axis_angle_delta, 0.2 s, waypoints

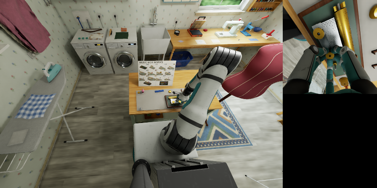R 427 -254 71, 0 0 -100, 21 -98 0, 21, tips 0 -18 146, 17 -6 147, 11 16 146, -11 15 146, -17 -7 147. Base. Camera 3 194 941, 53 -5 -84, -9 -100 1

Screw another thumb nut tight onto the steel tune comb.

position: 0.0 -0.1 0.0; rotation: 0.00 0.00 -1.00 26.5; gripper: 0.6; thumb: 0.0 0.2 -0.1; index: -0.5 0.5 -0.2; middle: -0.4 -0.4 -0.2; ring: 0.1 -0.6 -0.2; little: 0.7 0.3 -0.3
base: 0.0 0.0 0.0
